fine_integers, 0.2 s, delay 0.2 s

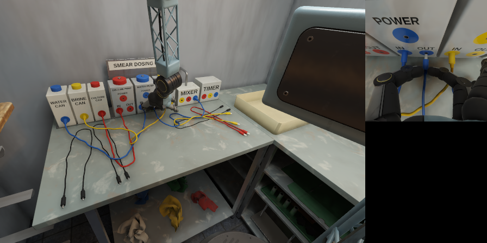R 811 -66 847, 60 -12 -79, -28 -96 -7, 7, tips 0 -17 158, 30 126 155, 0 13 161, -30 126 156. Camera 119 391 1332, 59 -58 -56, -67 -74 7
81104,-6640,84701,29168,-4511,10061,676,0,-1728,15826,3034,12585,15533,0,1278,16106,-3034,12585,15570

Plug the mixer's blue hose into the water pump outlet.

82367,-7141,84732,29169,-4502,10065,0,0,-481,15018,3034,12585,15559,0,-664,14898,-3034,12659,15582
